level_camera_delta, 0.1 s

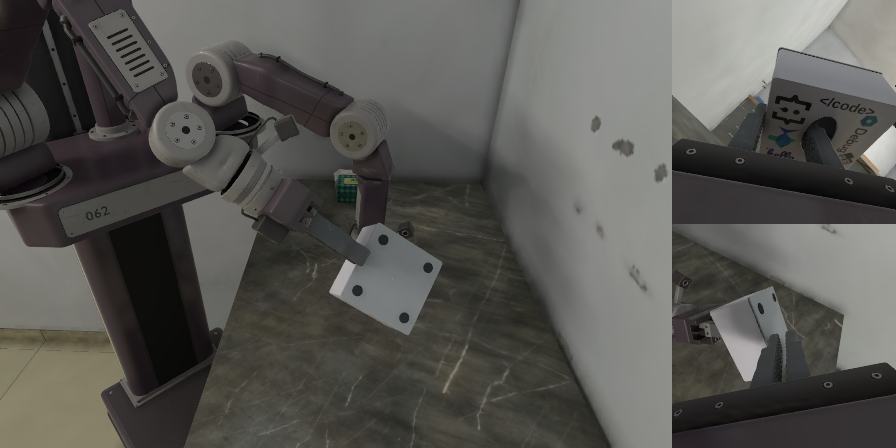R 27 359 477, 76 65 3, 40 -43 -81, 8. L 98 463 513, 12 -33 -94, -83 -55 9, 44. Camera 611, 0 55 84, 100 0 0

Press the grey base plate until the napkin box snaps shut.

R518504492504492505501 L500500500500500500486
